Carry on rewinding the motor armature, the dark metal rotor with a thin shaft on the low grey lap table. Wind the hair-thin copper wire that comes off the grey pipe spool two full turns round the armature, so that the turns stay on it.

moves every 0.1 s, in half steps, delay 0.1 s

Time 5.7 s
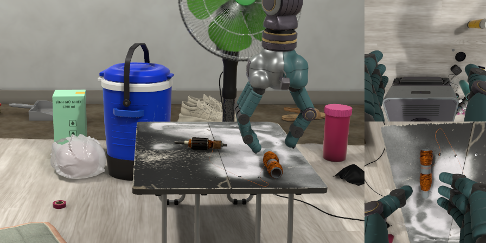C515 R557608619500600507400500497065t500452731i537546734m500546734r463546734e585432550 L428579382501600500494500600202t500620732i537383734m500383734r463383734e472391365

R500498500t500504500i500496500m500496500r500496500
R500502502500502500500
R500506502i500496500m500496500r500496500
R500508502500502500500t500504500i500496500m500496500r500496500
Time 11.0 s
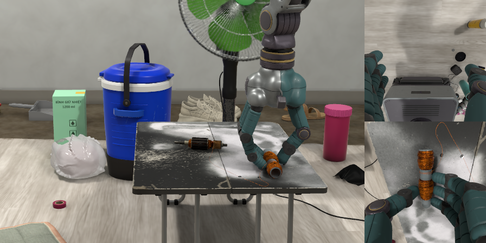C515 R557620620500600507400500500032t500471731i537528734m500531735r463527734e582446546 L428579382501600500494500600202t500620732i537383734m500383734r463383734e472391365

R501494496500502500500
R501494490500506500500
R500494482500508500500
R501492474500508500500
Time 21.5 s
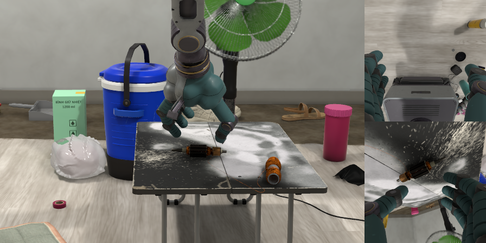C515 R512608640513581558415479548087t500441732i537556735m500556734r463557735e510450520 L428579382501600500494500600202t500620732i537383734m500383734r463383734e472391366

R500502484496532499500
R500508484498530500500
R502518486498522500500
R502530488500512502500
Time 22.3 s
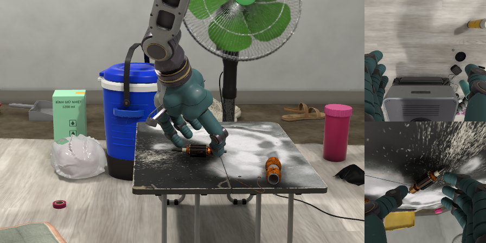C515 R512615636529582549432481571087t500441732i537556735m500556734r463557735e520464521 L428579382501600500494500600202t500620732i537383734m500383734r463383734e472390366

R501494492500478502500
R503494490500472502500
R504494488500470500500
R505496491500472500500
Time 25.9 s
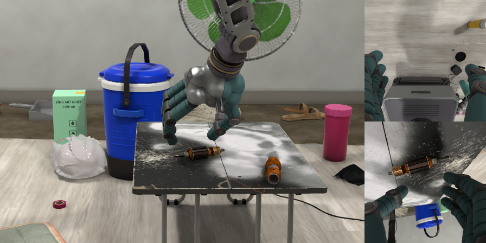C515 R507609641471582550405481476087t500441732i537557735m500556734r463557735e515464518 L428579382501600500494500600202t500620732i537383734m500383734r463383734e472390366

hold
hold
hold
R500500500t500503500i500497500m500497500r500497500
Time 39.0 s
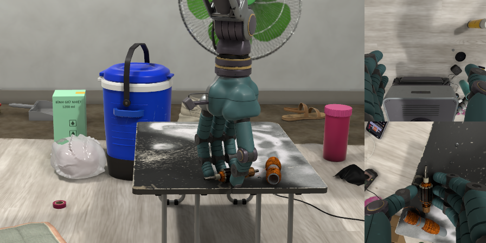C515 R528620589500600500458500591034t500467732i537529735m500530735r463529735e504456513 L428579382501600500494500600202t500620732i537383734m500383734r463383734e472391366

Rt500504497i500501499m500499498r500501499
Rt500510495i500499498m500495497r500498498
Rt500514494i500495498m500493497r500494498
Rm500492497
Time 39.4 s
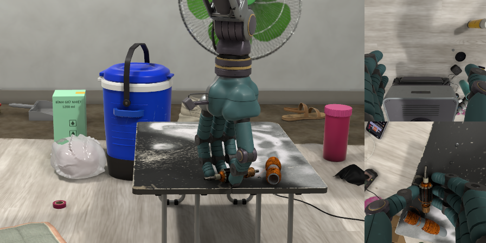C515 R528620589500600500458500591030t500471730i537526733m500530734r463528734e504456513 L428579382501600500494500600202t500620732i537383734m500383734r463383734e472391366

R500494500t500512496i500495499m500488497r500493498
R498492504t500511497r500492498
R493490511t500506499i500500501m500490498r500495499
R486490516
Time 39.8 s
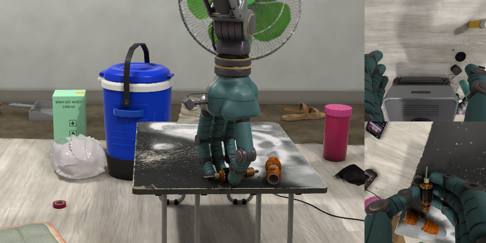C515 R528620589500600500458500591029t500473730i537522732m500530734r463527733e504456513 L428579382501600500494500600202t500620732i537383734m500383734r463383734e472390366

R481490522502498500500i500501500
R476492527502496500500t500509498i500499500r500495499
R478494529
R481494526502498500500t500510497m500490497
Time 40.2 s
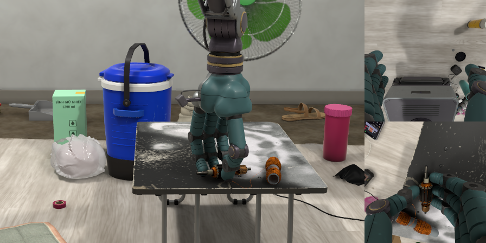C515 R523619595500600500457500590030t500472731i537522733m500530735r463527734e506457514 L428579382501600500494500600202t500620732i537383734m500383734r463383734e472390366

R483494520502498500500t500511496i500498499m500489497r500494498
R484494518502498502500t500513495i500497499m500488496r500492497
R488496515502498502500t500514495m500487496
R494498511i500497499m500486496r500491497
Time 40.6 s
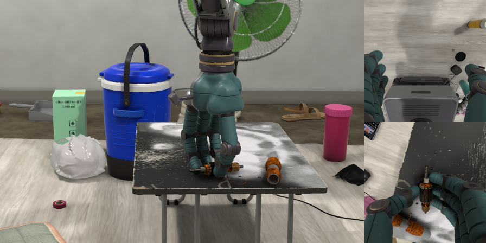C515 R519619599500600500455501590029t500472731i537521732m500530735r463526734e509460515 L428579382501600500494500600202t500620732i537383734m500383734r463383734e472390366

R497498506t500514495
hold
hold
R500496498
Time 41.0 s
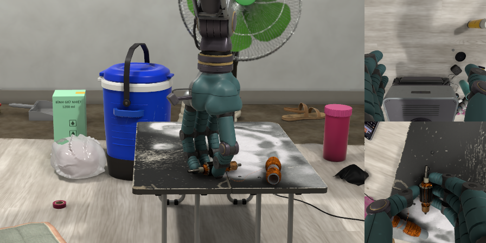C515 R519620600500600500455500589029t500472731i537520732m500530735r463526733e511461516 L428579382501600500494500600202t500620732i537383734m500383734r463383734e472390366

hold
Rt500507498i500499500m500493498r500496499
Rt500499500i500500501m500499500r500499500
Ri500501500m500501500r500501500
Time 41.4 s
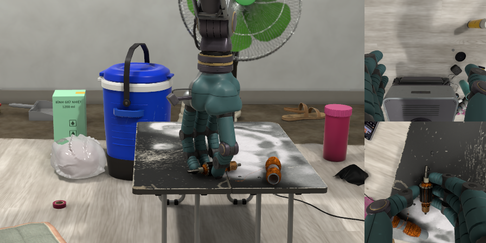C515 R518620600500600500455500589030t500472731i537521733m500530735r463526734e510460516 L428579382501600500494500600202t500620732i537383734m500383734r463383734e472391366

Rt500499500i500502500m500502500r500502500
Rt500499500i500503500m500502500r500503500
Rt500498500i500504500m500503500r500503500
Rt500490500i500512501m500508500r500509501
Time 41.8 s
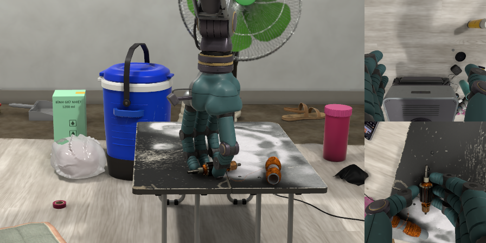C515 R519620600500600500455500589034t500470731i537523733m500532735r463529734e510460516 L428579382501600500494500600202t500620732i537383734m500383734r463383734e472391366

Rt500485500i500518501m500512499r500514500
Rt500482500i500521501m500516499r500518500
Rt500485500i500517500r500514500
Ri500510500
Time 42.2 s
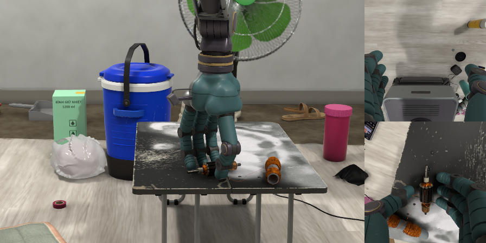C515 R519620600500600500455500589064t500454732i537543734m500546734r463545734e510460516 L428579382501600500494500600202t500620732i537383734m500383734r463383734e472391366

Rm500502500
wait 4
R500494500
hold
R502488500
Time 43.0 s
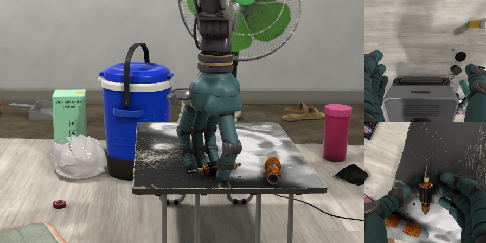C515 R518620601500600500455500589075t500447732i537549734m500550734r463549734e510460516 L428579382501600500494500600202t500620732i537383734m500383734r463383734e472391366

R502482498
R500472498
R500464498
R499458504500492500500
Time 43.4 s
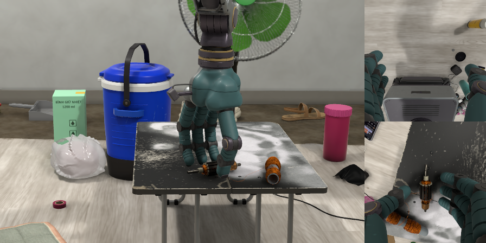C515 R519616601499600501455499589075t500447732i537549734m500550734r463550734e508458516 L428579382501600500494500600202t500620732i537383734m500383734r463383734e472391366

R496454512502478500500
R496458518502464500500
R497470520504450501500
R497480522506442501500
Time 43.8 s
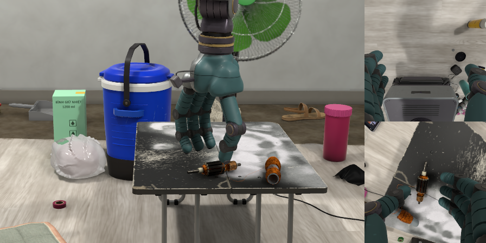C515 R518608603498600502439497579075t500447732i537549734m500550734r463550734e505451516 L428579382501600500494500600202t500620732i537383734m500383734r463383734e472391366

R497488520508440501500
R495492520510442499500
R498494518510442499500
R498496518510442499500e504510499
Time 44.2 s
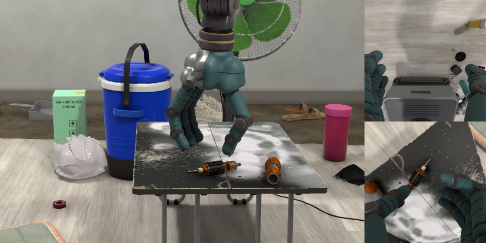C515 R516607608496600507411493545075t500447732i537549734m500550734r463550734e506449517 L428579382501600500494500600202t500620732i537383734m500383734r463383734e472391366

R498496518510442499500
R496502518510440497500
R495508520512440498500
R498514516510452497500
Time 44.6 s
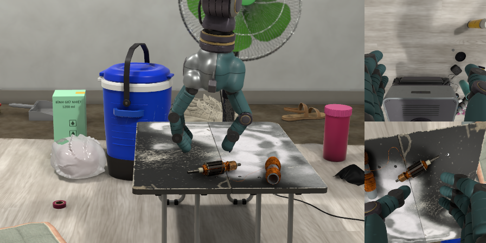C515 R515608612493599511400493501075t500447732i537549734m500550734r463550734e507450518 L428579382501600500494500600202t500620732i537383734m500383734r463383734e472390366

R498518512508470499500
R499516506504486499500
hold
hold
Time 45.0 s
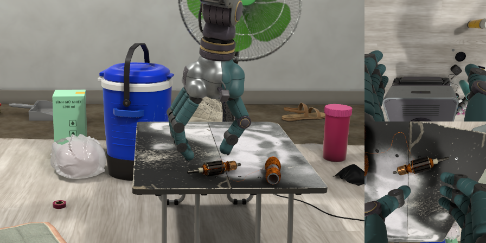C515 R515612615492599513402495480075t500447732i537549734m500550734r463550734e510454519 L428579382501600500494500600202t500620732i537383734m500383734r463383734e472390366

hold
hold
R501502496
R501508494
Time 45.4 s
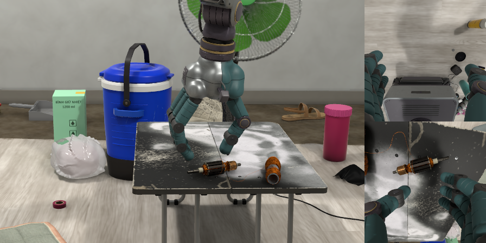C515 R515612615492599514402495481075t500447732i537549734m500550734r463550734e510454519 L428579382501600500494500600202t500620732i537383734m500383734r463383734e472390366

R503514490498500500500
R504518488496498499500
R504516488496498498500
R504510488
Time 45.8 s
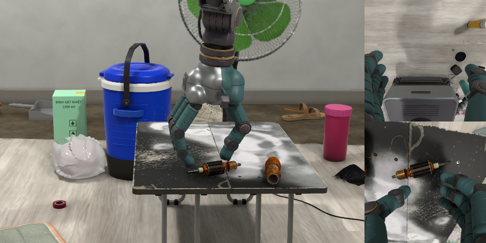C515 R515616613493599511402495480075t500447732i537549734m500550734r463550734e511457519 L428579382501600500494500600202t500620732i537383734m500383734r463383734e472390366

R504502486496500498500
R509500481494498497500
R512498473494494497500
R514498468498492500500
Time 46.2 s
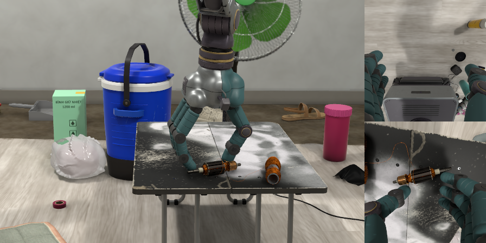C515 R516618610495600508402497479075t500447732i537549734m500550734r463550734e512459518 L428579382501600500494500600202t500620732i537383734m500383734r463383734e472390366

R515496466500492500500i500501500
R514496468500492500500
R512494471498492500500
R511496475498492500500
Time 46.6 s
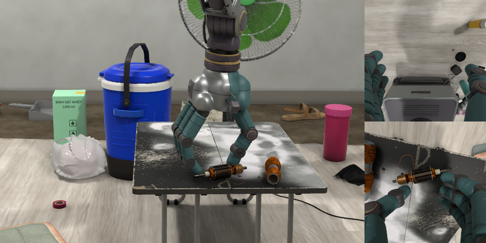C515 R519618603494600508404497473075t500447732i537550734m500550734r463550734e508456516 L428579382501600500494500600202t500620732i537383734m500383734r463383734e472391366

R509496481
R508496485498498498500
hold
R502496496500498500500
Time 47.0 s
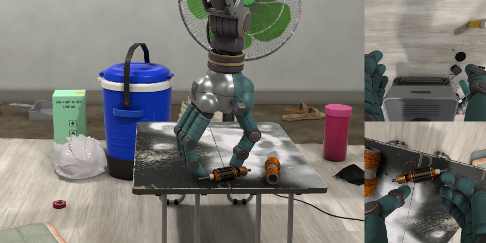C515 R521618600494600507405497470075t500447732i537550734m500550734r463550734e506454515 L428579382501600500494500600202t500620732i537383734m500383734r463383734e472391366

hold
hold
hold
hold
hold
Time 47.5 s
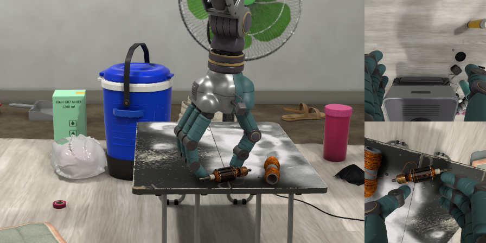C515 R521618599494600507405497469075t500447732i537550734m500550734r463550734e506454515 L428579382501600500494500600202t500620732i537383734m500383734r463383734e472391366

R499494504t500496500i500504500m500504500r500504500
R497494506t500492500i500508500m500508500r500508500
R495496507m500507500
R495496509
R494494511
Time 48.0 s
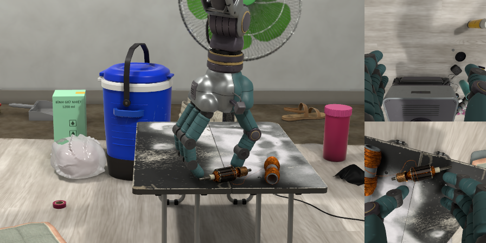C515 R520618601494600507405497469086t500442732i537556734m500556734r463556734e506455516 L428579382501600500494500600202t500620732i537383734m500383734r463383734e472390366

R497494510
R495494509
R495492509
R493486511
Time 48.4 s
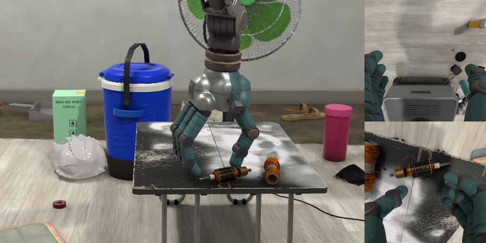C515 R519618603495600507405497469089t500440732i537558734m500557734r463557734e508456516 L428579382501600500494500600202t500620732i537383734m500383734r463383734e472391366

R494478511
R497464508
R500446498
R502422486e459446489
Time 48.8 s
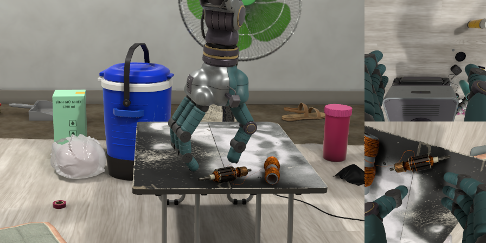C515 R518614605494600507405497469089t500440732i537558734m500557734r463557734e507453517 L428579382501600500494500600202t500620732i537383734m500383734r463383734e472391366

R510404473e450430483
R515398460e448420479
R519406450
R516426452
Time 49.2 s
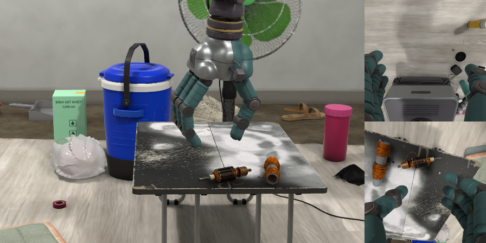C515 R520596600493599509405496469089t500440732i537558734m500557734r463557734e497437514 L428579382501600500494500600202t500620732i537383734m500383734r463383734e472391366

R515450462
R509474479
hold
R500496498
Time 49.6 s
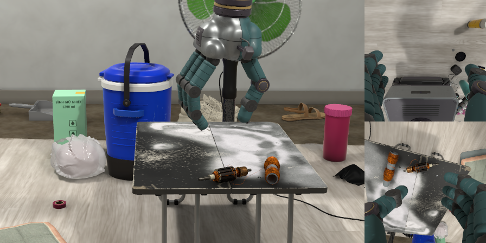C515 R522585593493599509405496469089t500440732i537558734m500557734r463557734e491426510 L428579382501600500494500600202t500620732i537383734m500383734r463383734e472391366

hold
hold
hold
hold
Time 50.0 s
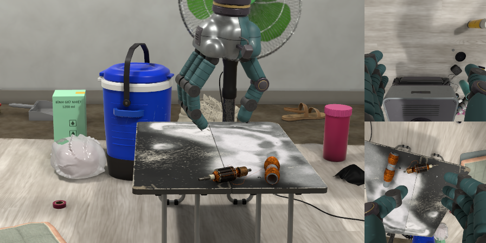C515 R522585593494600507405497469089t500440732i537558734m500557734r463557734e491426510 L428579382501600500494500600202t500620732i537383734m500383734r463383734e472390366

hold
hold
hold
hold
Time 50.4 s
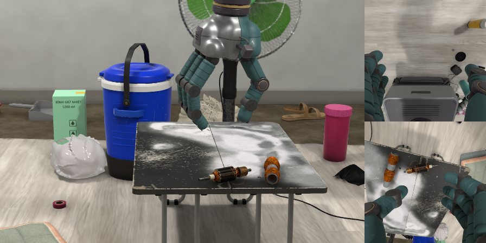C515 R522585592494600507405497469089t500440732i537558734m500557734r463557734e491426510 L428579382501600500494500600202t500620732i537383734m500383734r463383734e472390366

hold
hold
hold
hold
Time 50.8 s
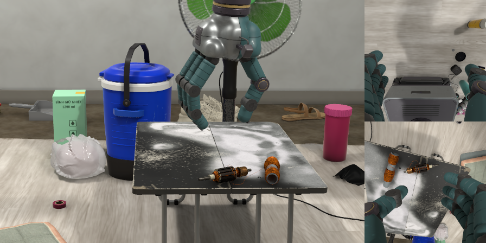C515 R522585592494600507405497469089t500440732i537558734m500557734r463557734e491426510 L428579382501600500494500600202t500620732i537383734m500383734r463383734e472390366

done
